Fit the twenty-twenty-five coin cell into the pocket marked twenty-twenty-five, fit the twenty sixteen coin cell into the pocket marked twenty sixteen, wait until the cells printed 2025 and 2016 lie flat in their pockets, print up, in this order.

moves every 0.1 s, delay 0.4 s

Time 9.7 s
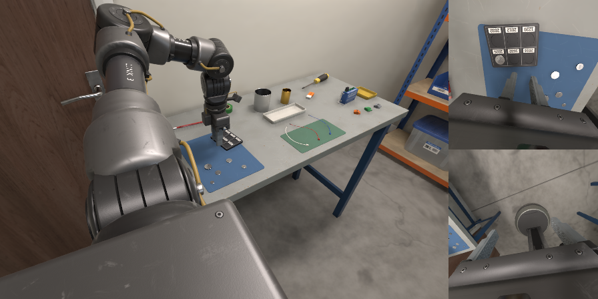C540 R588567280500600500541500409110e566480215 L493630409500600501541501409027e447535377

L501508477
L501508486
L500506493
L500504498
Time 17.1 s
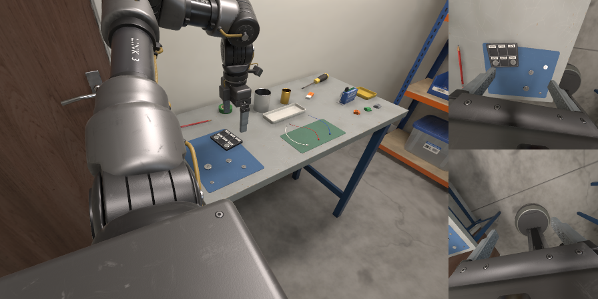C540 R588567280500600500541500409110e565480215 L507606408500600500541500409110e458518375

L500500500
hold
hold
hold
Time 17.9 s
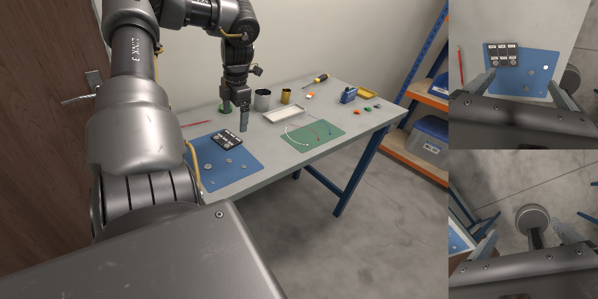C540 R588567280500600500541500409110e566480215 L507606408500600500541500409110e458518375

hold
hold
hold
hold
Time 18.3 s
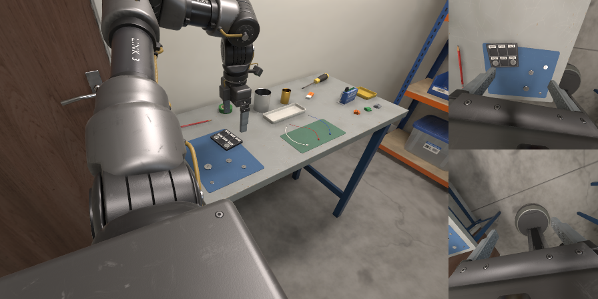C540 R588567280500600500541500409110e566480215 L507606408500600500541500409110e458518375

hold
hold
hold
hold
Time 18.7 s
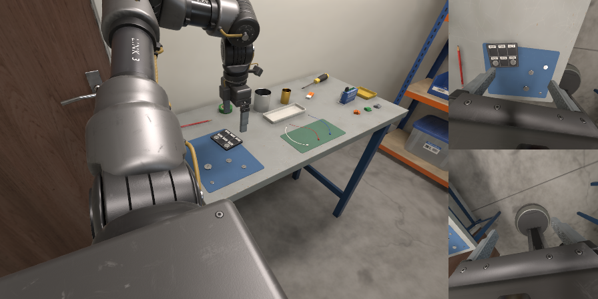C540 R588567280500600500541500409110e566480215 L507606408500600500541500409110e458518375

done
